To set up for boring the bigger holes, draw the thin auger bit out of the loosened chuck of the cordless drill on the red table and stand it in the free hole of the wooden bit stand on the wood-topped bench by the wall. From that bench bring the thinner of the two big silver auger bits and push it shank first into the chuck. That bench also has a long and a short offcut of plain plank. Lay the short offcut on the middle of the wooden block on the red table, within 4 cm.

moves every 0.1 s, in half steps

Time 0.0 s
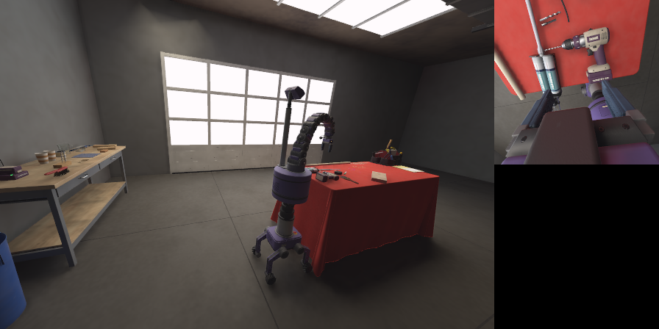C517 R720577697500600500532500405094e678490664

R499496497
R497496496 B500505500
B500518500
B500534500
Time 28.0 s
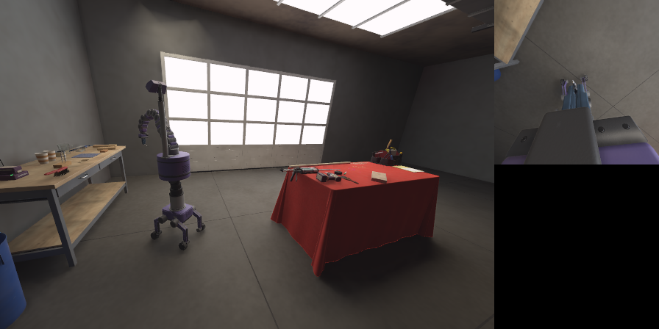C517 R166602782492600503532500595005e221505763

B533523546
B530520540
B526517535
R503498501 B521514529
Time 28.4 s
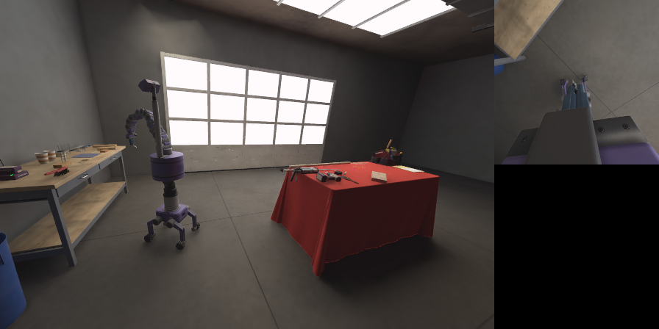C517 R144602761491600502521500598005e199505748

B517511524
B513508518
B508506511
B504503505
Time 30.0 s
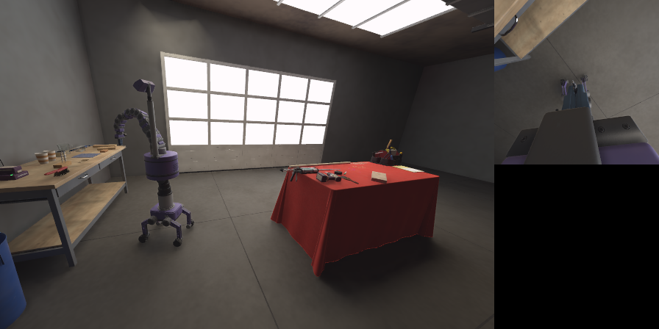C517 R118601751491600501508500600005e174506743

B549478533
B554477537
B558476540
B561474541
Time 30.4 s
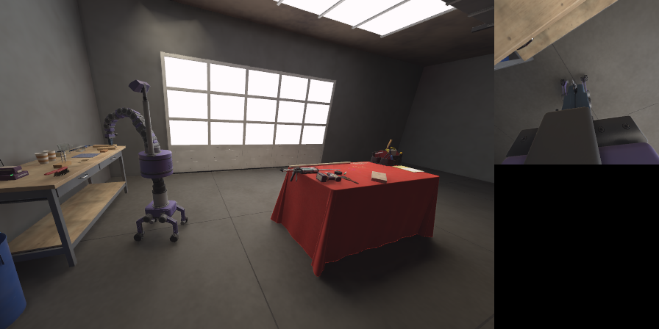C517 R090601746491600500497500600005e149505744

B563473542
B564473543
B563473543
B561474541
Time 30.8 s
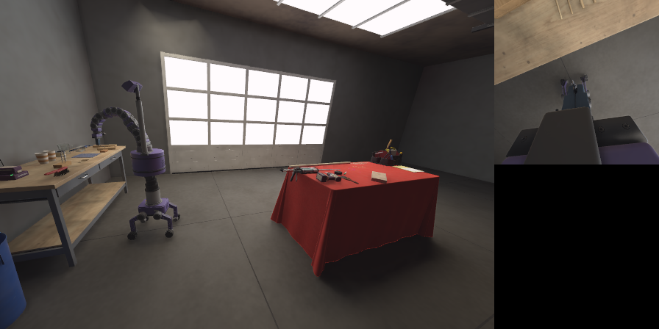C517 R060602738491600498484500599005e119505743

B559475540
B555477537
B550478534
B545480531
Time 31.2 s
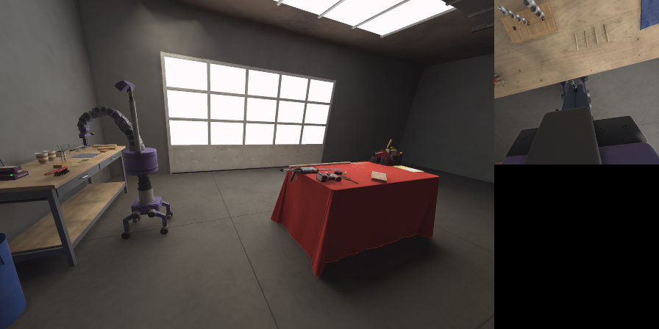C517 R035602727492600497473500596005e092505738

B538483526
B531486521
B524489516
B516493511
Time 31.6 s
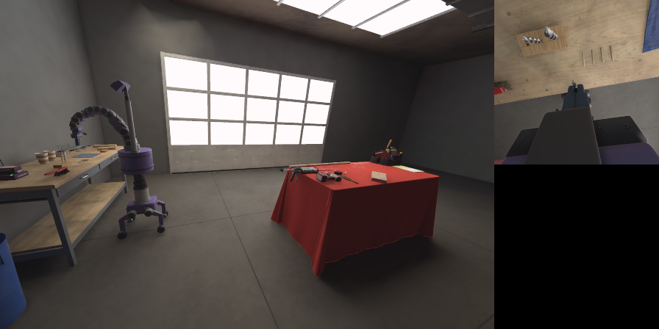C517 R023602720492600497467500594005e077505734

B507497505
hold
hold
hold
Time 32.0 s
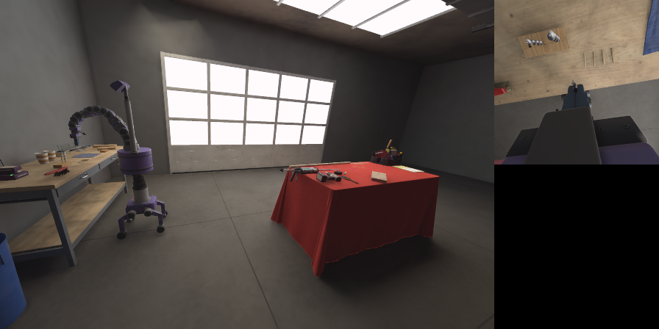C517 R022601719492600497467500594005e075505733

hold
hold
hold
hold
R499502490497500506500
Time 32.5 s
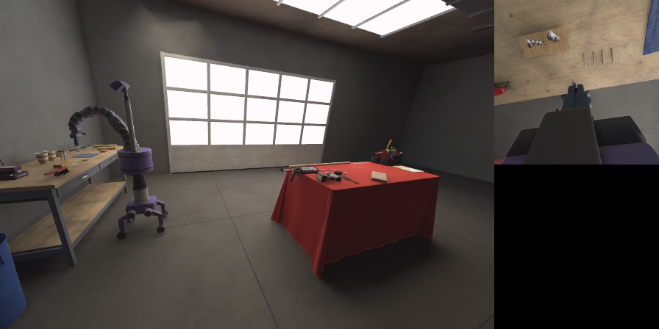C517 R022602719492600497467500594005e075505733

R495506477494498511500
R489512460492496517500
R483518447489496523500
R480522437486496528500
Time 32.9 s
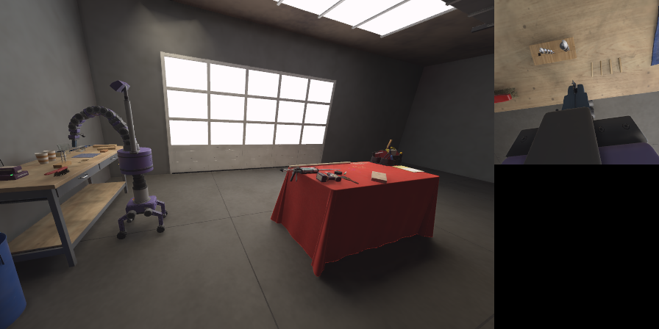C517 R019605711480598491465501594005e076507731

R479522433484494532500
R479522429483494534500
R477522428483494534500
R477520428482494532500
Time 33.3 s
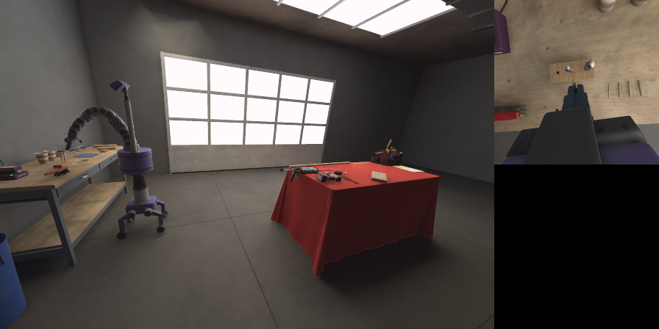C517 R014611695458588480460502592005e077512725

R479520431482494532500
R479520433483496534500
R480520437484496532500
R484518450486496526500
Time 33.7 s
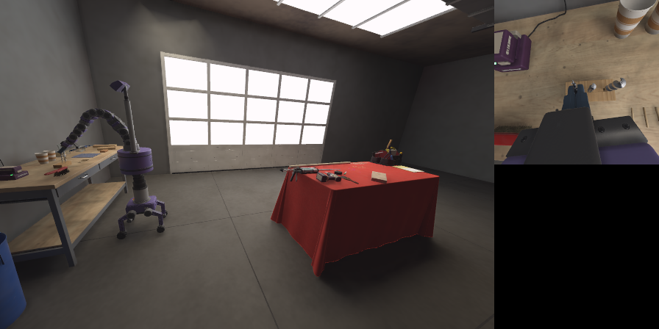C517 R009616680440574468456503590005e076521716

R485514464489496523500
R482518471
R481526479497498506500
R480530485
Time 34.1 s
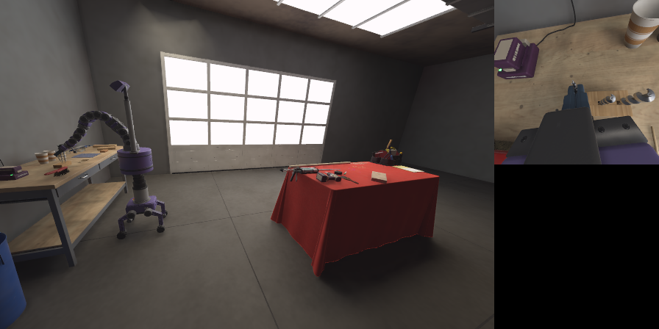C517 R004622673434566464454503589005e072529711

R481524493
R490512499
R500504502
R504498503
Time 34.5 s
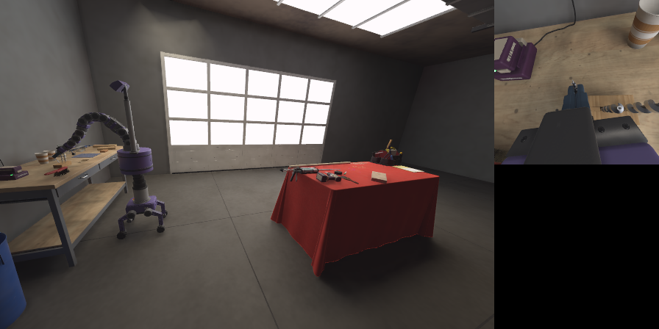C517 R001626672433565463454503589005e070533710

hold
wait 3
R501496504
hold
hold
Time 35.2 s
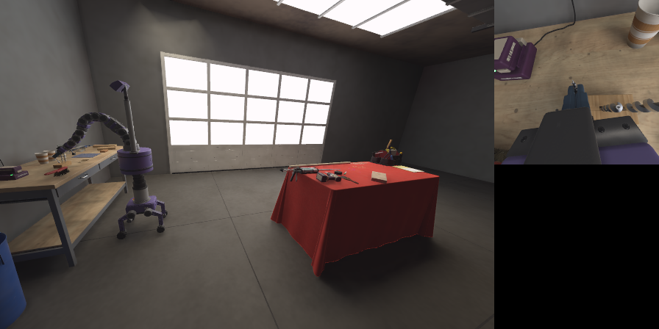C517 R002626672433565463454503589005e070533710

hold
R500508500
R498516500498502500500
R494514497
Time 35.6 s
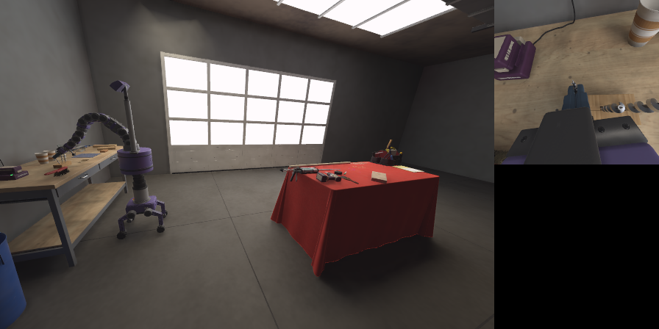C517 R001628672433565463455503589005e069535710

R494504497500500500500
R496500499
R494500499
R496500499
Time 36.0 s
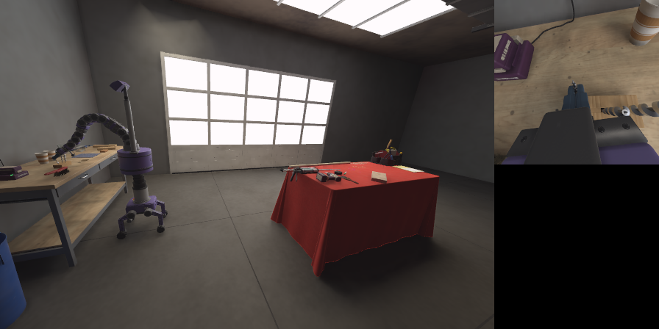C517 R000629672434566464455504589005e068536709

R500502500497500504500
R506500503494500511500
R511498506493500519500
R517500508491500523500
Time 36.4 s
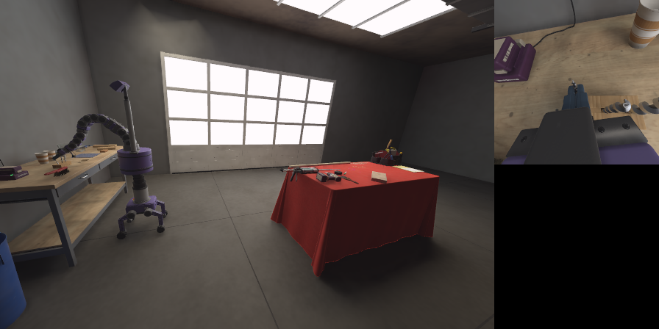C517 R001630672429559462454503589005e068539709

R517500508491500525500
R511498506494500515500
hold
hold
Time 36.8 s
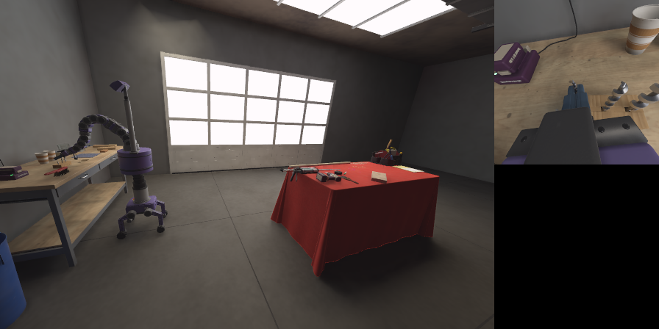C517 R003630673423549459454501589005e069544708

R504498503497500504500
R508500503495500509500
R509504505494500513500
R509506505494500513500
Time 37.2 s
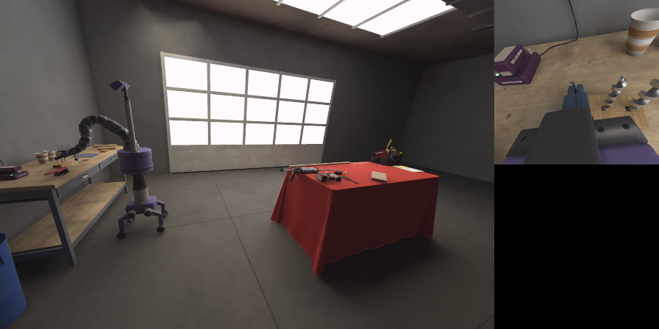C517 R004631673420543458454501589005e069547709

R508512503497500510500
R508518503
R506512503
hold
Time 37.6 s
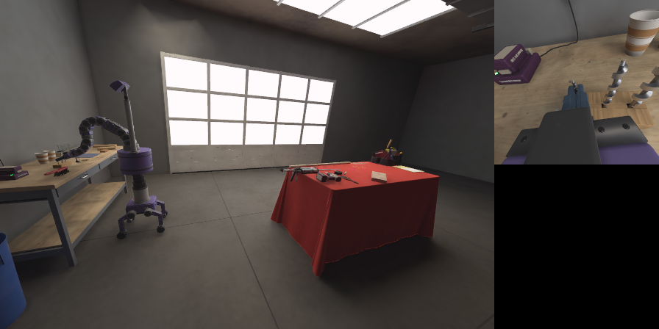C517 R005634673418538458454500589005e068553708

hold
R502502500500500498518
hold
hold
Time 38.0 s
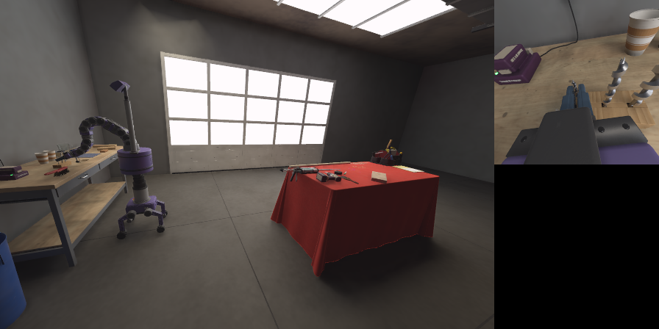C517 R005634673418538458454501589014e068553708

R502498502
hold
hold
hold
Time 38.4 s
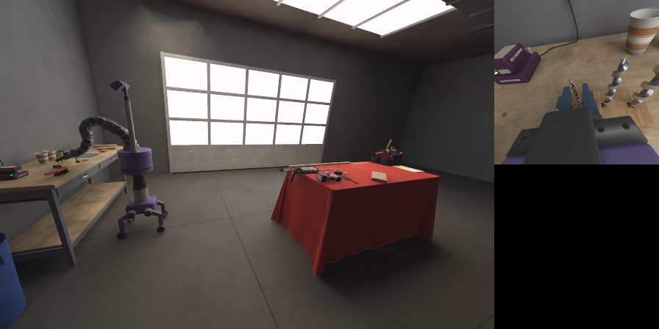C517 R005634674418539458454501589023e068553708

hold
R504498503
R517496508
R534492517500500500503
